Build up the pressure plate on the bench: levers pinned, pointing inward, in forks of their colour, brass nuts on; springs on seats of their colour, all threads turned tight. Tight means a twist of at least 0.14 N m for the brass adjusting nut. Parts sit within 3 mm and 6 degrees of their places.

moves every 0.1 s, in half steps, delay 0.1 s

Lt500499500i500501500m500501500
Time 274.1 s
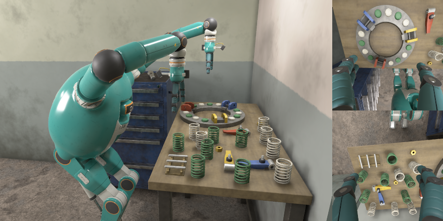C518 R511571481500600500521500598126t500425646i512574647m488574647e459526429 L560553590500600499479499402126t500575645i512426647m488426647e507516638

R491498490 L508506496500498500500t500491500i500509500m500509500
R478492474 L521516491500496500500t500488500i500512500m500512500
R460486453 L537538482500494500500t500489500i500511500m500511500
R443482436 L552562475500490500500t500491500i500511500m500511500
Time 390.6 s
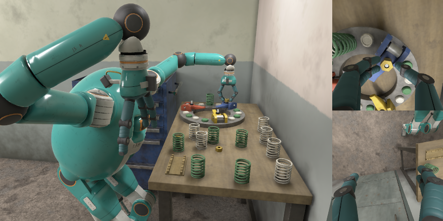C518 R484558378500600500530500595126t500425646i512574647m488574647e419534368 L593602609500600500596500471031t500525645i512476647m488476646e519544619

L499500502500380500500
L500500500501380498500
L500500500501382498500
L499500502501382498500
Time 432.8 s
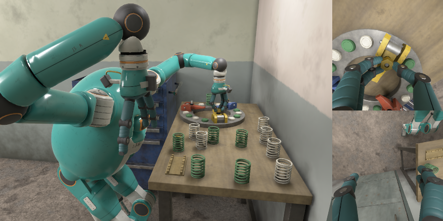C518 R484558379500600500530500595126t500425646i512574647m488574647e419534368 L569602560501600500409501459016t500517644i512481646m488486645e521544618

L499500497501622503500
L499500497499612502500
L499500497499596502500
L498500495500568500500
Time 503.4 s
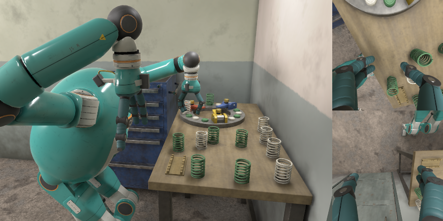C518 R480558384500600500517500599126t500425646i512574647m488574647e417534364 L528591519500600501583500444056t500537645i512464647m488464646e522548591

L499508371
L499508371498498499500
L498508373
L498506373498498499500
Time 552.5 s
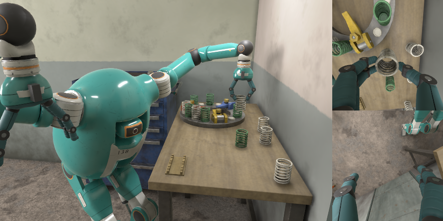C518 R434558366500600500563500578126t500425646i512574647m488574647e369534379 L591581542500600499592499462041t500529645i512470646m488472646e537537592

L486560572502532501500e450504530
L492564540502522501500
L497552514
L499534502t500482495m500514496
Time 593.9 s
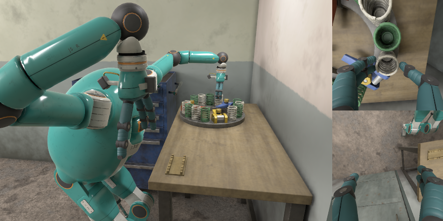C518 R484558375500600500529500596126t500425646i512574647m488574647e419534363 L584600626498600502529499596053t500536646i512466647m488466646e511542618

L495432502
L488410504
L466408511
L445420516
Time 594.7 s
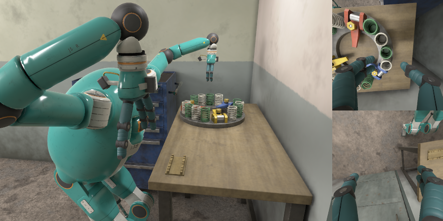C518 R484558375500600500529500596126t500425646i512574647m488574647e419534363 L568573630499600502529499596056t500537646i512464647m488464646e500539622

L483496504
L495500502
hold
hold
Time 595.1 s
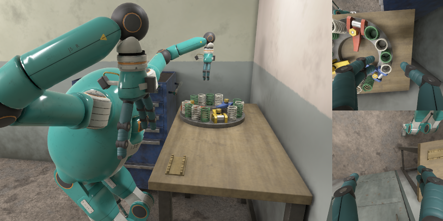C518 R484558375500600500529500596126t500425646i512574647m488574647e419534363 L565572631499600502529499596056t500537646i512464647m488464646e496540623

hold
hold
hold
hold
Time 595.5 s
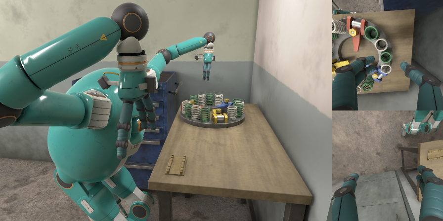C518 R484558375500600500529500596126t500425646i512574647m488574647e419534363 L565572632498600502529499596056t500537646i512464647m488464646e496540623

hold
hold
hold
hold
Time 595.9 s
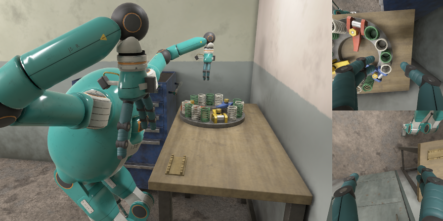C518 R484558375500600500529500596126t500425646i512574647m488574647e419534363 L565572632498600502529499596056t500537646i512464647m488464646e496540623

done
